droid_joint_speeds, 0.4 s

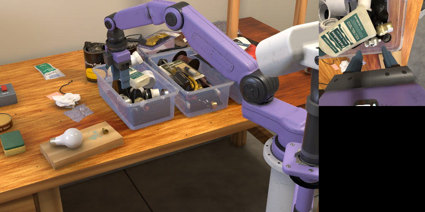R joints 29 -8 59 53 -5 68 -69, 603 -271 160, -1 -8 -100, -76 64 -5, 57. Camera -4 1013 876, 30 -81 -50, -94 -33 -2

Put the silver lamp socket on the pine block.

[0.00, 0.01, 0.08, 0.00, -0.01, -0.08, -0.02, 0.40]
